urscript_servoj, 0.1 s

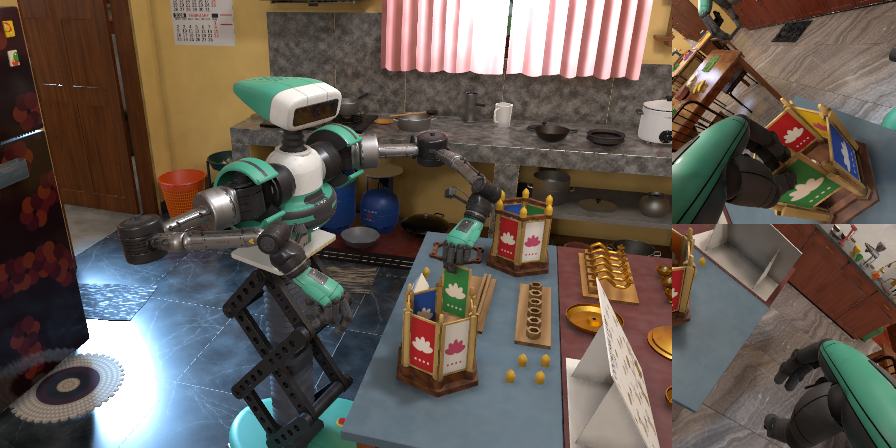R joints 102 104 -89 122 91 -62 3, 397 -400 331, 0 0 -100, 96 26 0, 34, tips 15 22 124, 24 71 125, 6 72 125, -10 40 66, -21 39 60. L joints 96 41 -96 86 128 -66 -66, 484 75 274, 0 -5 -100, 19 98 -5, 0, tips 16 -44 123, 22 -59 124, 4 -57 123, -10 -40 66, -22 -39 59. Torso joints 318. Base. Camera 1003 -1281 1031, -50 76 -40, 84 54 -2
servoj([1.7756, 1.8211, -1.5547, 2.1240, 1.5945, -1.0860, 0.0457]) # right
rq_move(165) # right
set_thumb([0.015, 0.022, 0.124]) # right
set_index([0.024, 0.071, 0.125]) # right
set_middle([0.006, 0.072, 0.125]) # right
set_ring([-0.010, 0.040, 0.066]) # right
set_little([-0.021, 0.039, 0.060]) # right
servoj([1.6721, 0.7195, -1.6785, 1.4984, 2.2304, -1.1447, -1.1462]) # left
rq_move(255) # left
set_thumb([0.016, -0.044, 0.123]) # left
set_index([0.022, -0.059, 0.124]) # left
set_middle([0.004, -0.057, 0.123]) # left
set_ring([-0.010, -0.040, 0.066]) # left
set_little([-0.022, -0.039, 0.059]) # left
set_torso([0.318])
set_base([0.000, 0.000, 0.0000])

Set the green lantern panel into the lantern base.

servoj([1.7779, 1.8214, -1.5511, 2.1244, 1.5966, -1.0903, 0.0459]) # right
rq_move(163) # right
set_little([-0.021, 0.039, 0.059]) # right
servoj([1.6045, 0.7136, -1.6972, 1.4878, 2.2039, -1.0880, -1.1914]) # left
set_thumb([0.016, -0.053, 0.119]) # left
set_index([0.021, -0.054, 0.123]) # left
set_middle([0.004, -0.054, 0.122]) # left
set_ring([-0.010, -0.041, 0.066]) # left
set_little([-0.021, -0.039, 0.059]) # left
set_torso([0.317])
set_base([0.000, 0.000, -0.0005])
